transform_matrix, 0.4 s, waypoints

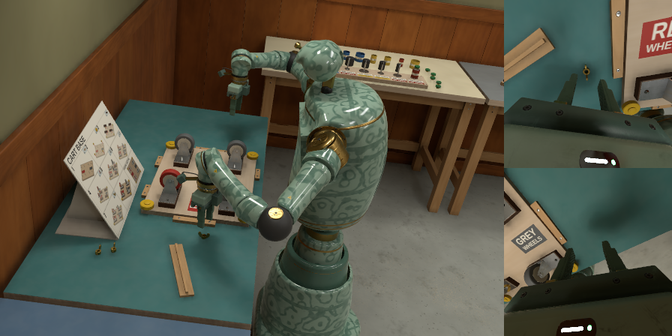R 391 -346 158, 1 0 -100, -30 -96 0, 52. L 420 304 68, -1 -1 -100, -40 -92 1, 39. Base. Camera 306 1670 1073, -1 -86 -50, -99 -6 12
right matrix: 0.955 -0.296 0.009 0.391 -0.296 -0.955 0.002 -0.346 0.008 -0.005 -1.000 0.158; gripper: 0.052
left matrix: 0.917 -0.399 -0.007 0.420 -0.399 -0.917 -0.010 0.304 -0.002 0.011 -1.000 0.068; gripper: 0.039
base: 0.000 0.000 0.000

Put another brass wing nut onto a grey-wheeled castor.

right matrix: 0.955 -0.296 0.009 0.391 -0.296 -0.955 0.002 -0.347 0.008 -0.004 -1.000 0.157
left matrix: 0.920 -0.391 -0.007 0.422 -0.391 -0.920 -0.010 0.309 -0.003 0.012 -1.000 0.051
